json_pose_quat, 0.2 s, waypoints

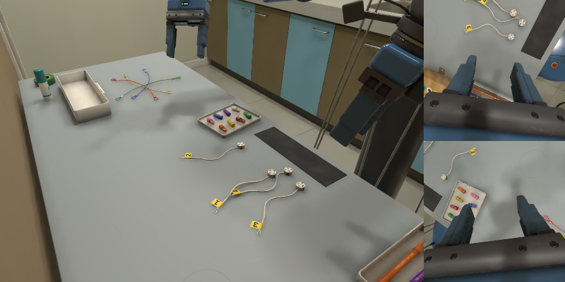R 538 -256 165, 35 40 -85, 68 -73 -6, 68. L 506 199 172, 25 -24 -94, -96 -23 -19, 55. Camera 867 404 408, -43 -70 -57, -85 53 -2
{"right": {"position": [0.538, -0.256, 0.165], "rotation": [0.126, -0.897, -0.345, -0.245], "gripper": 0.068}, "left": {"position": [0.506, 0.199, 0.172], "rotation": [0.018, 0.763, -0.622, 0.175], "gripper": 0.055}}

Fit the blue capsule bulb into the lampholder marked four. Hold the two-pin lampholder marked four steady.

{"right": {"position": [0.535, -0.249, 0.151], "rotation": [0.139, -0.868, -0.420, -0.224], "gripper": 0.028}, "left": {"position": [0.506, 0.193, 0.164], "rotation": [0.002, 0.676, -0.719, 0.164], "gripper": 0.021}}
